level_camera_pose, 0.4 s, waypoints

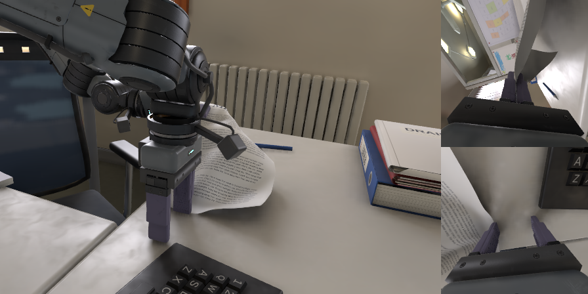R -52 277 416, 0 100 -2, -30 -2 -95, 68. L -22 182 649, 96 4 -29, 11 88 46, 6. Base. Camera 291, 3 36 93, 100 -7 0
R487569354500600498470498405068 L495546412596504471511588546006 B500500500

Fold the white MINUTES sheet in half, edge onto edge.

R487570354499600497469496405068 L494546411595502470515582555000
